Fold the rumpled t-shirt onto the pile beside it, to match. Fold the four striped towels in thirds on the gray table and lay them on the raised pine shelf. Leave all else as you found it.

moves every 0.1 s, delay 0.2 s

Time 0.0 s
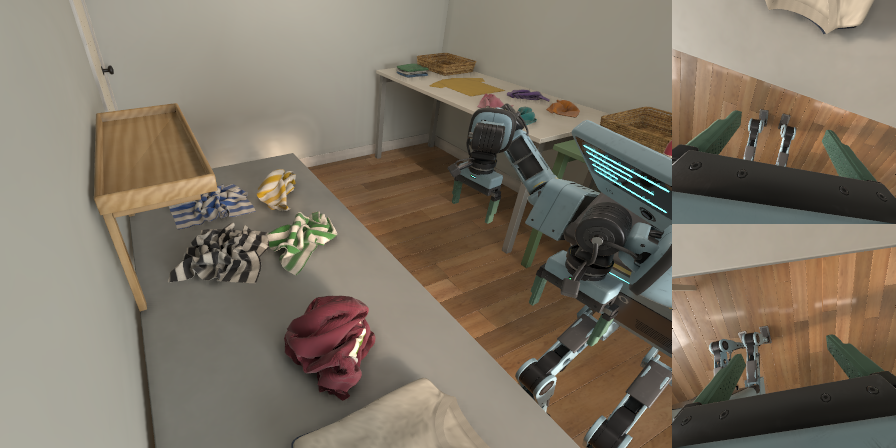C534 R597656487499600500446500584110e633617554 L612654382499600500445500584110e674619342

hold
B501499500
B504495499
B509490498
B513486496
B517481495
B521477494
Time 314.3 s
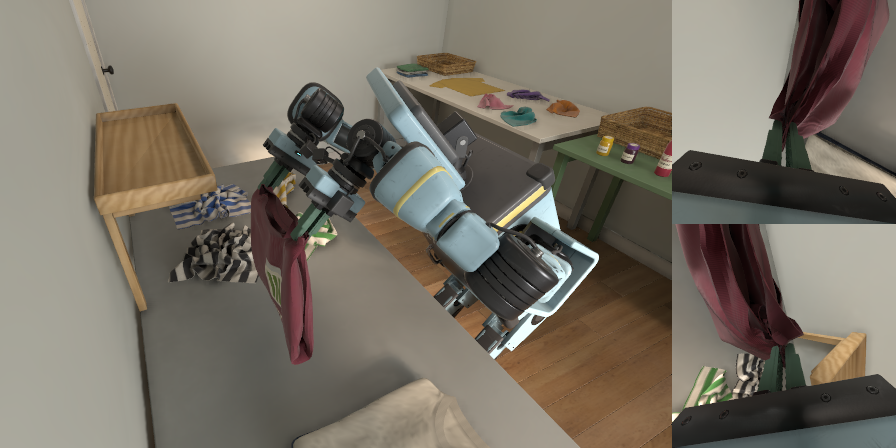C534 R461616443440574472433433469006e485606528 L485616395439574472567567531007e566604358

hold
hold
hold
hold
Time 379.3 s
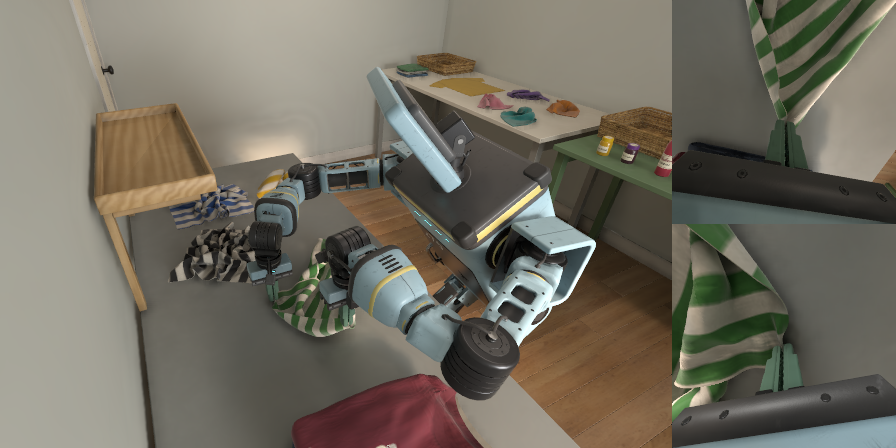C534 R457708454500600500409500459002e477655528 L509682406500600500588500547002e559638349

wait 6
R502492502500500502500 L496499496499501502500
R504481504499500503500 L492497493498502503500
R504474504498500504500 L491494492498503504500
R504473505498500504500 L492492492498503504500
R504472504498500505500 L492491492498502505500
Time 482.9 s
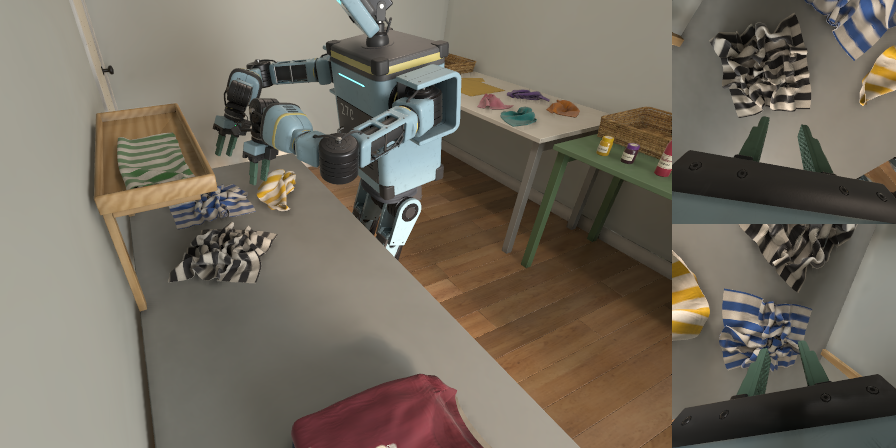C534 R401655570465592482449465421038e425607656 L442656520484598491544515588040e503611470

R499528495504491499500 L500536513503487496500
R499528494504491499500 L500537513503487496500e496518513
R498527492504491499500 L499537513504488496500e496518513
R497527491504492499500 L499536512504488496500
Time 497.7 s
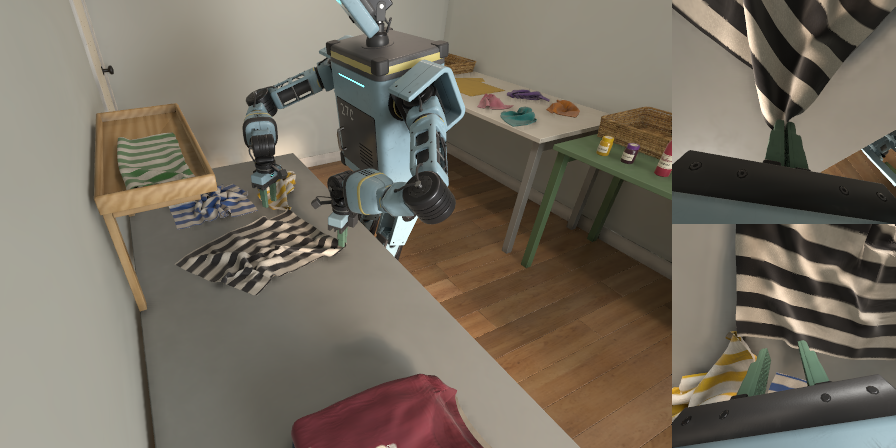C534 R443690552500600500451500413038e430627627 L508700501500600500547500588002e558622448

R522503500500512500500 L505500484500510500500
R521504500500512500500 L505499484500510500500
R521504500500511500500 L506500485500510500500
R522504500500511500500 L506500485499510500500
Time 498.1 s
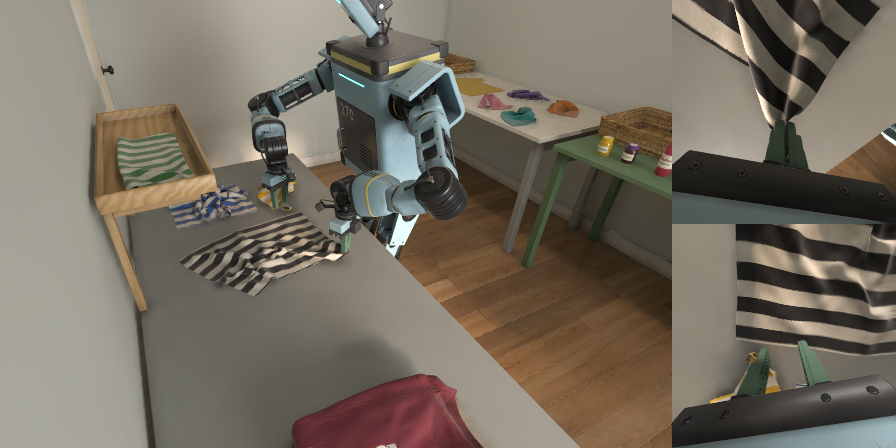C534 R452692552500600500436500423038e432631626 L510700495500600501559499581002e563618446

R521503500500511500500 L505500485499509500500
R513502500500507500500 L503500491500506500500
hold
L500500500
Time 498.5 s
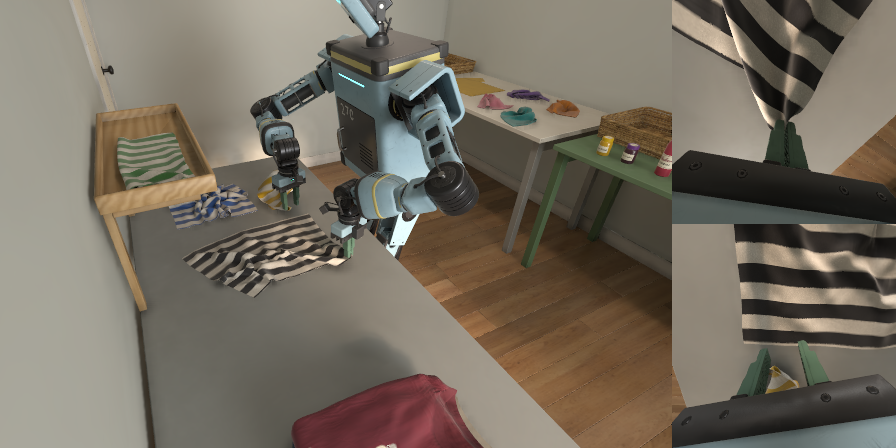C534 R460694552499600500426500433038e434635624 L512700489500600500569500573002e568616446

hold
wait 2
R514506506500505499500
R527512512500510499500e506512503
R531515514500512500500
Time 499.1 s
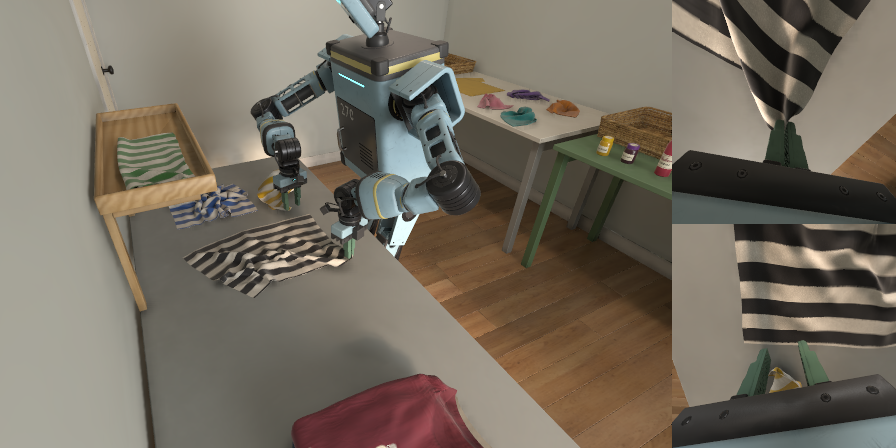C534 R461694552500600500425500434038e434636624 L512700489500600500569500573002e568616446

R526514511500512500500
R519515508500511499500
R512515505500511499500
R506515503500507500500
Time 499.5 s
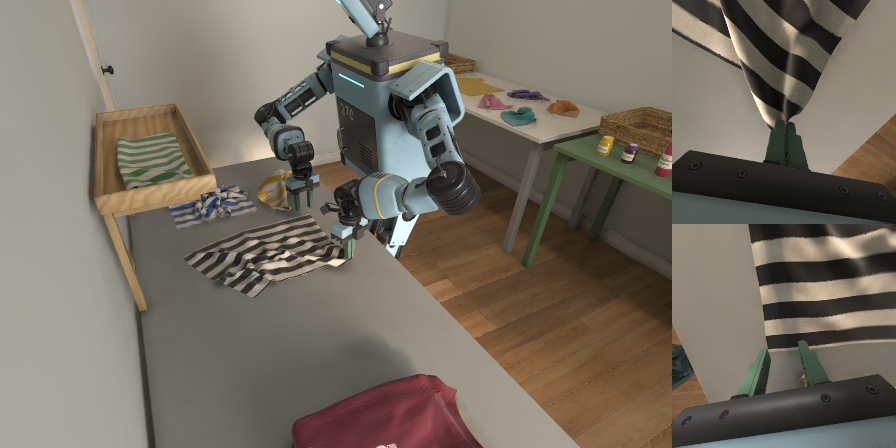C534 R473700558500600500415500448038e438642626 L512700489500600500569500573002e568616446

R502515501
R500514500
R500513500
R500508500
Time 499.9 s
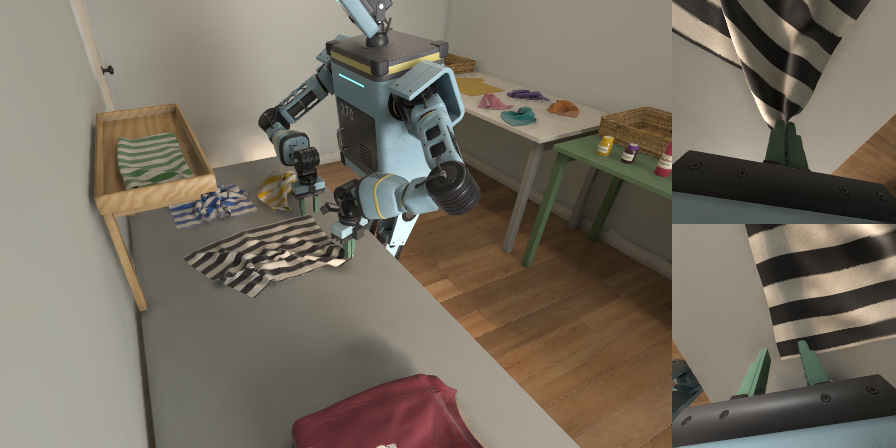C534 R475707559500600500411500455038e440646627 L512700489500600500569500573002e568616446

R500503500
hold
hold
R500502499500500500496
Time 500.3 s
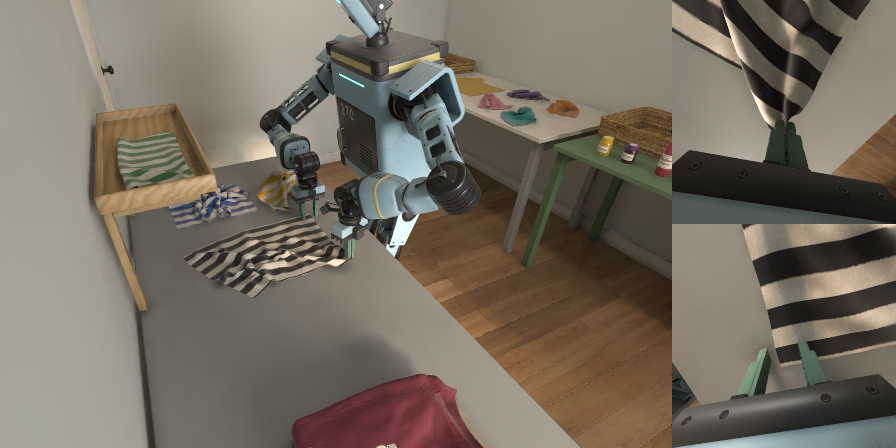C534 R475709559500600500411500455038e441647627 L512700489500600500569500573002e568616446

R499502499500500499490
hold
R498502500500500500491
hold
R498502500501500499496
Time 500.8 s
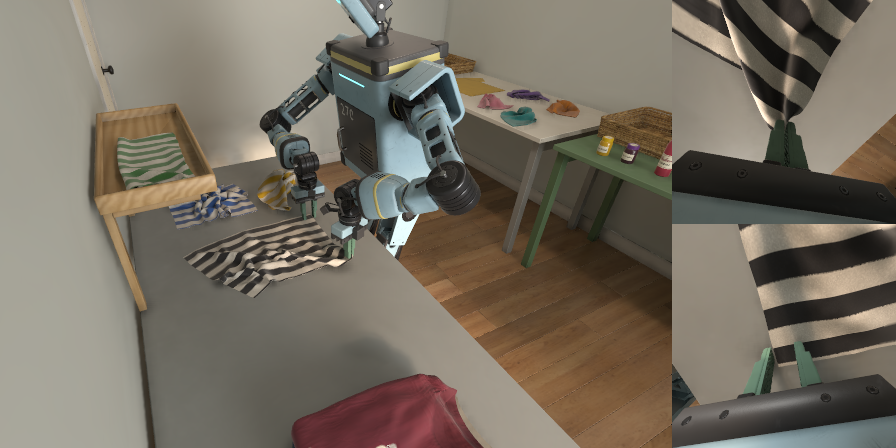C534 R474709559500600500411500455022e441646627 L512700489500600500569500573002e568616446

R497502499
R497502499500500500494
R497502499
R498502500500500500496
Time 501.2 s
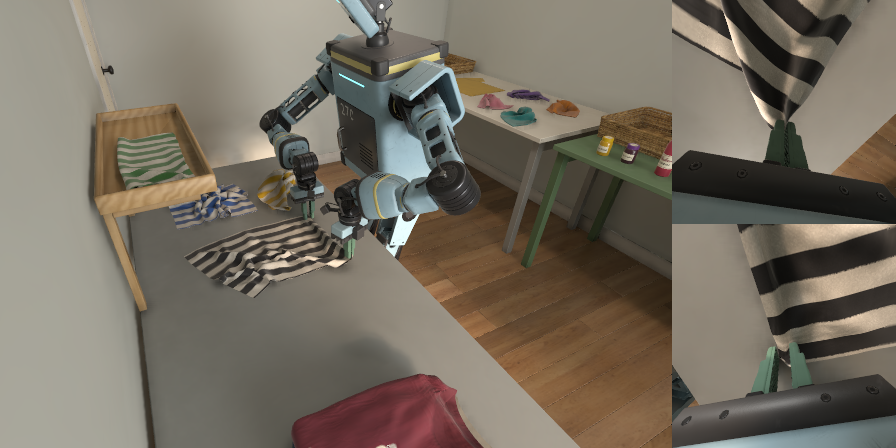C534 R474709558501600500411501455011e441646627 L512700489500600500569500573002e568616446

R497502500
R497502500500500500504
hold
hold
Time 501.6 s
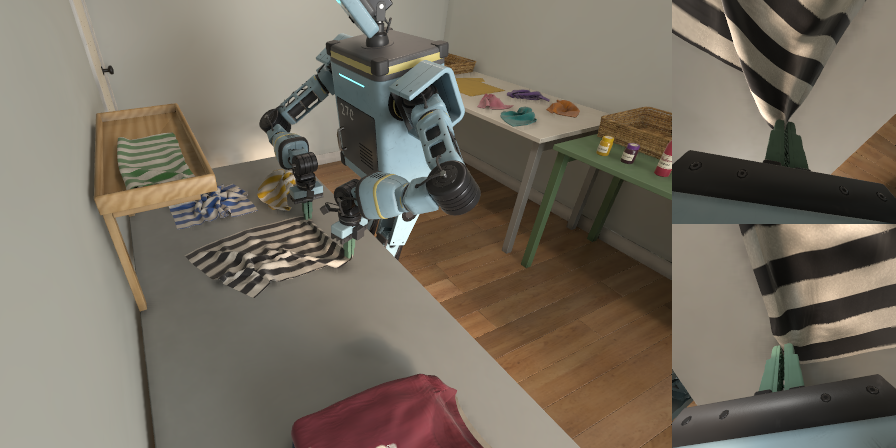C534 R473709558500600500411500455004e441646627 L512700489500600500569500573002e568616446

R499502501501500500495
hold
R498502500
hold
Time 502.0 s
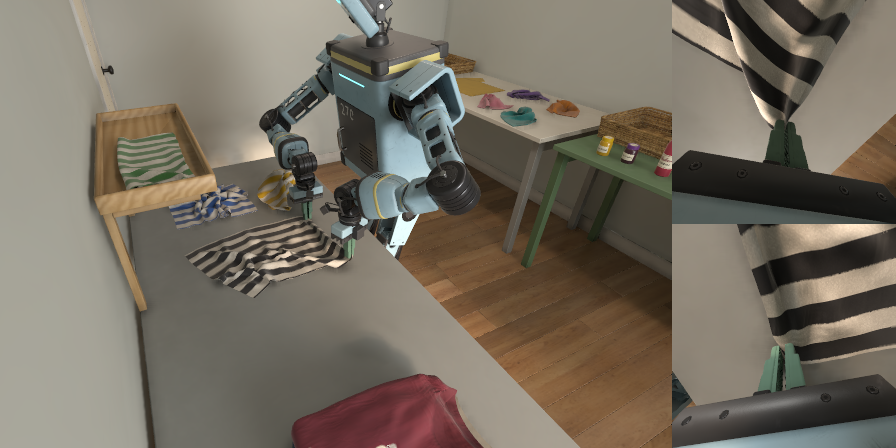C534 R473709558500600500411500455001e441646626 L512700489500600500569500573002e568616446

hold
R499502501
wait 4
R490488498 L490489496500503500500
R482473495 L480478492500505500500e491489497
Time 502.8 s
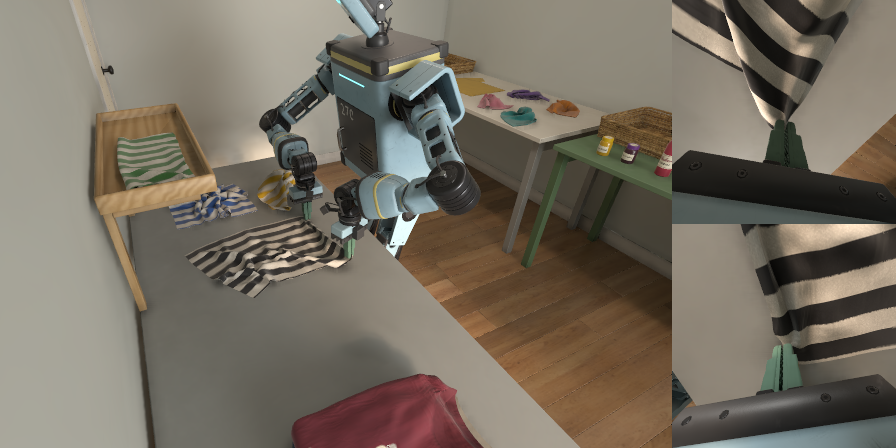C534 R473709558500600500411501455001e441646626 L512700489500600500569500573002e568616446

R479464494 L476472490500506500500
R481464495 L478472491500507500500
R483464496 L481471493499507500500
R485464496 L483470494499506500500
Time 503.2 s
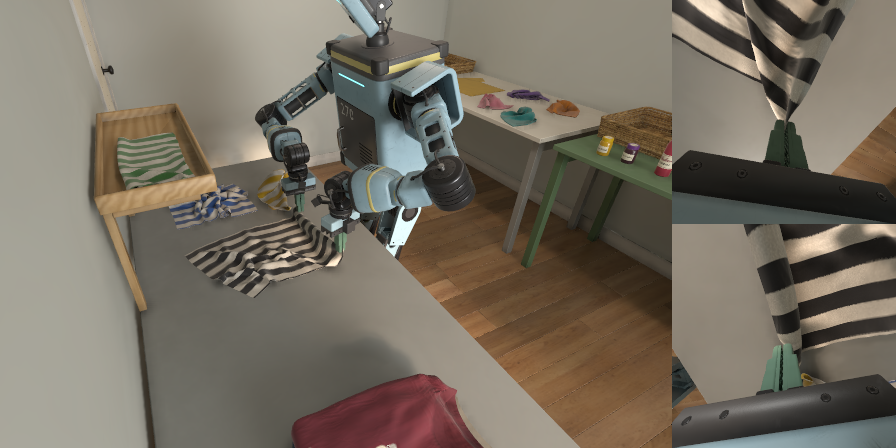C534 R465696555501600500411501455001e436639626 L503689486500600501575500566002e564611445

R487464497 L485469495500506500500
R489463498e489479496 L488469496500507500500
R492462499e490478496 L492468497500507500500
R495461500 L494467499500506500500
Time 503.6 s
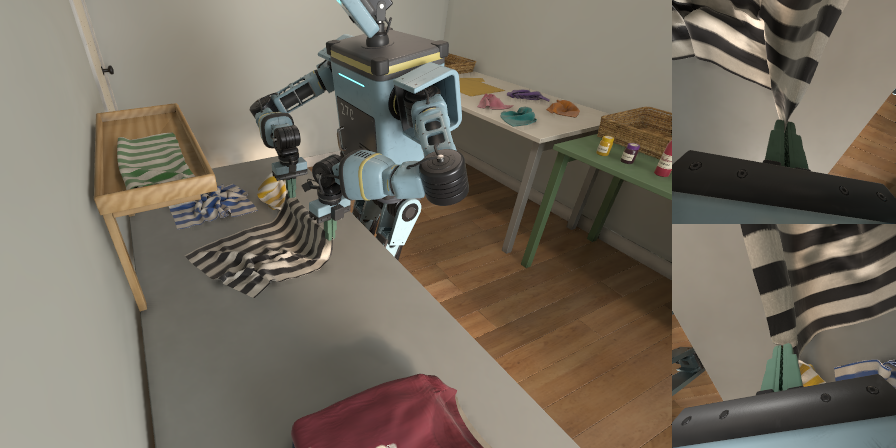C534 R460680554501600500411501455001e432631625 L497676483500600500581500559002e561607444

R497460502500500501500e492476497 L497465501499505500500
R498460503e489467497 L499464502499504500500
R499458504e488458498 L499461502499503501500
R500457504500500501500e490457499 L500460503500503501500
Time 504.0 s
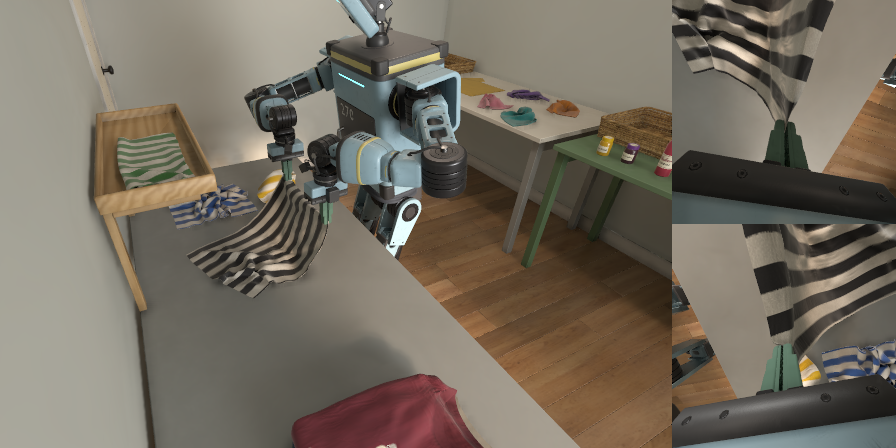C534 R458662554500600500411500455001e428619624 L495661484499600499585501553002e560602443

R501456505e493456500 L501458503500503500500
R501457505e496458501 L501458503499503500500
R501457505500500501500e498465500 L501459503499503501500
R502459505e500465501 L502461503
